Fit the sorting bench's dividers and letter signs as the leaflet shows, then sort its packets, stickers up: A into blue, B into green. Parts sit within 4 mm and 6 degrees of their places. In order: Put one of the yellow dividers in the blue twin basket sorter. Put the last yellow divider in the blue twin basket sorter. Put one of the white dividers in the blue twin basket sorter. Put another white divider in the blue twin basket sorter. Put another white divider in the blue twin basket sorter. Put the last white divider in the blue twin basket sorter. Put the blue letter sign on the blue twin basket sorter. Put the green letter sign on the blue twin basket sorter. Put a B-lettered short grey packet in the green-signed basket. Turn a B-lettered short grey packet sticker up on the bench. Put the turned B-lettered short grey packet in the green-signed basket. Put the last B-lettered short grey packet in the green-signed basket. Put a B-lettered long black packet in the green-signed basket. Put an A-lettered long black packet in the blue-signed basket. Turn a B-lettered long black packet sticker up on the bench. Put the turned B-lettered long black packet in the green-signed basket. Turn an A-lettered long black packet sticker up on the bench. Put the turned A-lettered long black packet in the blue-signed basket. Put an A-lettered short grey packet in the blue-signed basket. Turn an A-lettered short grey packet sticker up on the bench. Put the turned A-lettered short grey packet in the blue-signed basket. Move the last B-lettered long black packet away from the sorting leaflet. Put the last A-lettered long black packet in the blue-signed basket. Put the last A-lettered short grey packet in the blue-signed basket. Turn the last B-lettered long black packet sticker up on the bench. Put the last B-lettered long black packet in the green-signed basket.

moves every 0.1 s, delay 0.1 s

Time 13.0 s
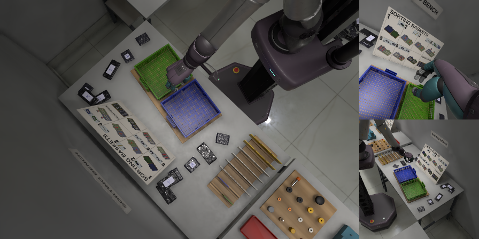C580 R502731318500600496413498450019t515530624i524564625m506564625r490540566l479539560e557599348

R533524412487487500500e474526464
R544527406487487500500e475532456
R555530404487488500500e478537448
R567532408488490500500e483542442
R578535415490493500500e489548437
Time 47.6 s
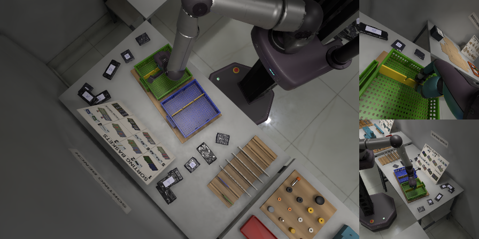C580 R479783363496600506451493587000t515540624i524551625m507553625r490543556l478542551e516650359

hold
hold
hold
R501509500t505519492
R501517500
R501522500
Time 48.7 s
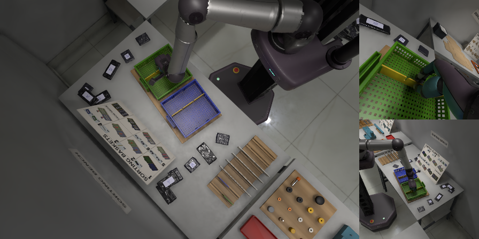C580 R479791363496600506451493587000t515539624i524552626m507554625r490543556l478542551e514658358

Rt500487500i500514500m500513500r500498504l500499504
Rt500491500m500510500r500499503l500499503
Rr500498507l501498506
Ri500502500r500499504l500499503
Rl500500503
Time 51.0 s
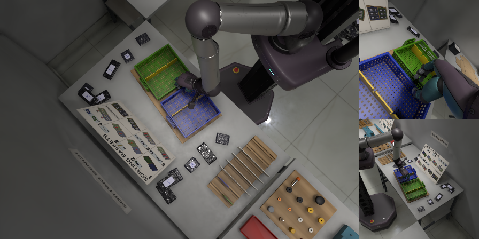C580 R509780331495600504416494553024t515527624i524566626m506567625r490540566l479540559e519648339

R555502445500475498500e512515454
R555501445500475498500t500501500i500499500e516513452
R555502445499475498500m500499500e519515453
R555501445499476499500m499500500
R554501445499476499500m500499500
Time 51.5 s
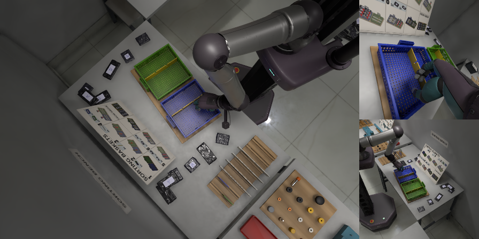C580 R534781306496600503402496517023t515528624i524566626m506567625r490540566l479540559e525654318

R554501444499475499500i500499500
R554501445500475499500i499500500e530510459
R555502445500475499500i500499500
R554501445500475499500
R554501445499475498500
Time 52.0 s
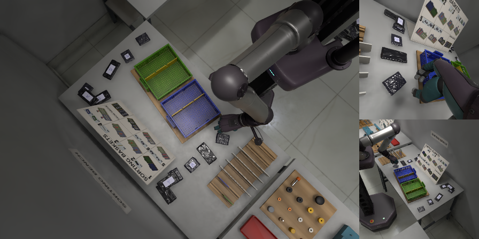C580 R559782281497600502402497479022t515528624i524565626m506566625r490540566l479540559e538659298

R554501445499475498500t500501500m500499500
R554501445499476498500t499500500m500501500e533505474
R552501447499476499500t500505499i499497499m500498499e531506477
R548500451499478499500t500501500i499500500m500499500e528505481
R538500462499482499500i500501500
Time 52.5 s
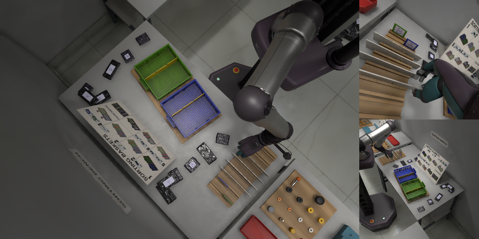C580 R583783256499600501417499444020t515529624i524564625m506565625r490540566l479540559e554661285

R528500473500487499500
R515500486
R506499494
hold
R500499501499500500500
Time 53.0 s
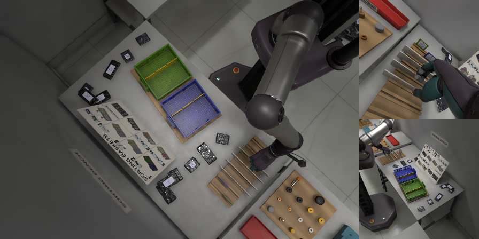C580 R594783244499600501429500430020t515530624i524565625m506564625r490540566l479540559e561662281

hold
hold
R501511502
R501522502
R501528502
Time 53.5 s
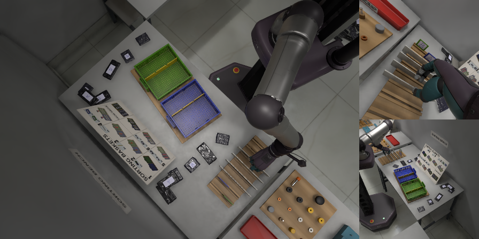C580 R594784244499600500429499430020t515530624i524565625m506564625r490540566l479540559e561662281

R500524501
R500514501
R500506501
hold
Rt500504500i500495500m500496500
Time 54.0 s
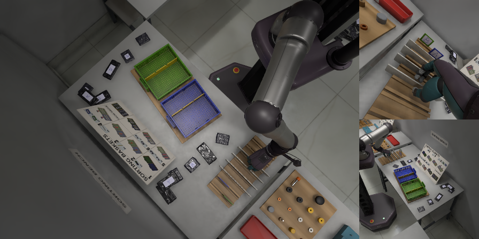C580 R594793244499600500429500430020t515530624i524565625m506564625r490540566l479540559e563670279

hold
Rt500504500i500494500m500496500
Rt500504500i500494500m500495500
Ri500494500
Rt500504500i500494500m500495500
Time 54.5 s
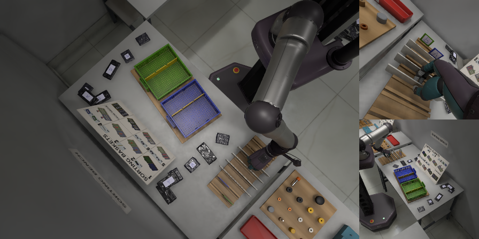C580 R594793244499600500429500430009t515534624i524558626m506559625r490540566l479540559e563670279

Rt500504500i500494499m500495500
Rt500504500m500495500
Rt500501500i499498500m499500500
Rt501508497i498495498m499498498r500500499
Rt501515494i497492497m499495497r500500497l500500497
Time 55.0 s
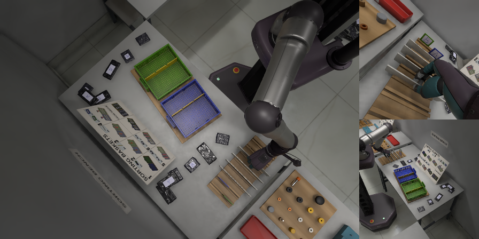C580 R594793244499600500429499430001t515537625i524553626m506553626r490540566l479540559e563670279

Rt502519492i497490496m500492496
Ri498489495r500500497
Ri498488495m500492496r500500497l501500498
Rl501501498
Rr500500497l500501498
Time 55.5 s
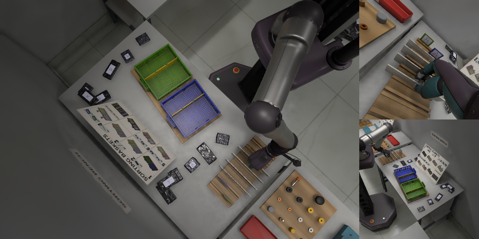C580 R594793244499600500429499430000t516539624i525552626m507553624r490540562l479540556e563670279

R501499502t501518493l500500498
Rr500501497l500500498
hold
hold
R501487502r499501499l500501499
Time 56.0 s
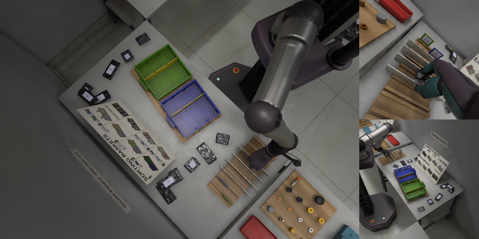C580 R594793244499600500429499430000t516539624i525552626m507552624r491541557l479540552e563670279

R501473502
R500456501e490465509
R497447501t502518493i496490496r500501499l500501499
R486445502
R471449504500501500500
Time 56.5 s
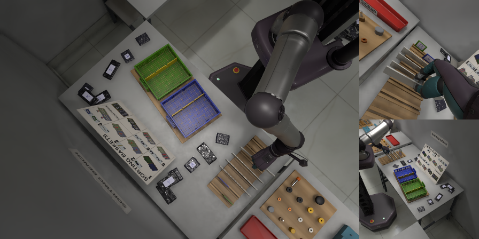C580 R594778244499600500429499430000t515539624i524552626m507553625r490542556l478542551e560660282

R451462507500502500500
R436475509500503500500
R427485511500503500500e465475540
R424488513500503500500e466480542
R425490518500503500500
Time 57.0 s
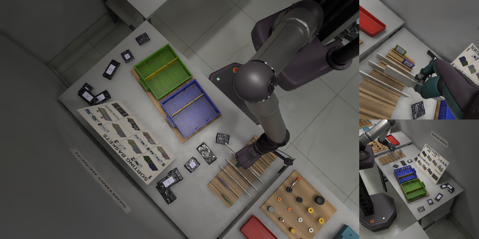C580 R569764247500600500426500432000t515539624i523552626m507553625r490542556l478542551e548642296

R427492525500504500500
R432495534500504500500
R436498543500504500500e474490546
R443501552500503500500e474494549
R449504559500503500500e474498552
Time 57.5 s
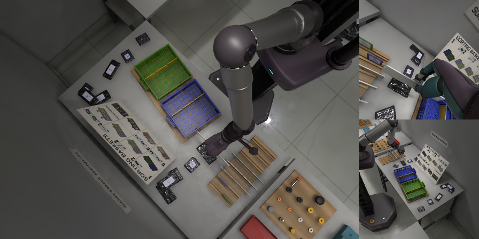C580 R538762260500600500423500436000t515539624i523552626m507553625r490542556l478542551e536634315

R456506564500503500500e476501555
R462508567500503500500
R464509569499503500500
R466510569500503500500
R470515561500503500500
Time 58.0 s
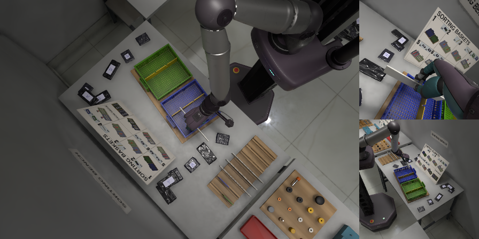C580 R518766288500600500420500440000t515539624i523552626m507553625r490542556l478542551e525634340

R476521549
R486525530e487527529
R494524514e488528516
R499517503e492520505
Re496510501
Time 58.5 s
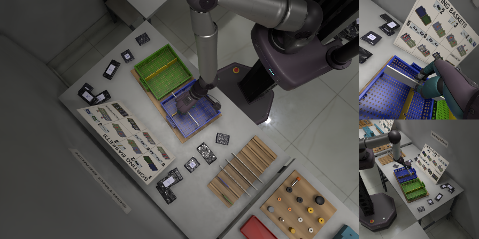C580 R510775305500600500419500441000t515539624i523552626m507553625r490542556l478542551e519642358

hold
hold
R501499501
R501499501500501501500
R501500500500502503500
R502501500501503505500
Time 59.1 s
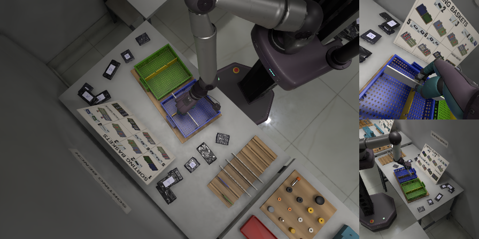C580 R510776304499600500418499442000t515539624i523552626m507553625r490542556l478542551e518645358

R502502500502503506500
R502501500502503506500
hold
R501500501
R501500501500500501500
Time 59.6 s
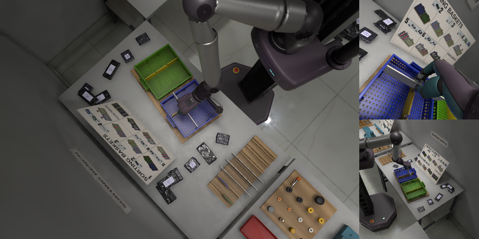C580 R510777304492600502416494445000t515539624i523552626m507553625r490542556l478542551e517647354

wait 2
R500499500
R500500500
R500503500
R501507500
R501509500
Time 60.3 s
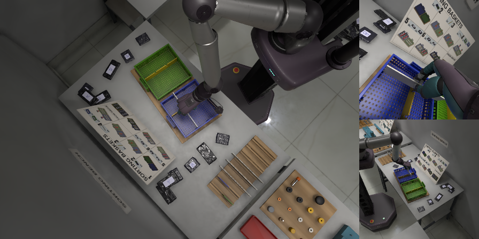C580 R510777304491600502417494445000t515539624i523552626m507553625r490542556l478542551e517648353

R501508500
R502504499
R503501498
R503501498499500500500
R501502500498500499500
